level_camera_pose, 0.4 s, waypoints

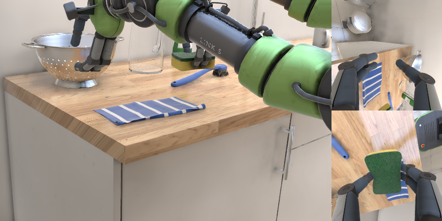R 79 215 1057, 1 100 0, 41 0 -91, 44, tips 0 -31 145, 12 30 147, -12 31 147. L -155 165 823, -50 74 46, -41 -67 63, 40, tips 0 29 145, 12 -28 146, -12 -27 146. Camera 332, 1 32 95, 100 -4 0
R520554514501600500541500409044t500500500i500500500m500500500 L461541456450574546459433563040t500500500i500500500m500500500

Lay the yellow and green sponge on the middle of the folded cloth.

R496563498501600500555500417029t500509498i500494499m500493498 L461541456450574546459433563039
